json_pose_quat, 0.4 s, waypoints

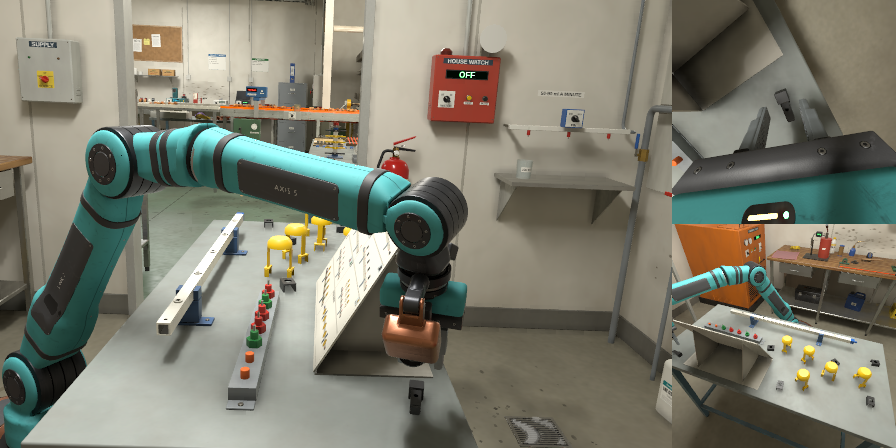R 875 -258 75, 4 24 -97, 99 -14 0, 42. Camera 864 -1007 446, -16 96 -24, 98 17 4
{"arm": {"position": [0.875, -0.258, 0.075], "rotation": [0.079, -0.749, -0.651, -0.092], "gripper": 0.042}}

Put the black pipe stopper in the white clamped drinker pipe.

{"arm": {"position": [0.873, -0.242, 0.023], "rotation": [0.087, -0.699, -0.704, -0.086]}}
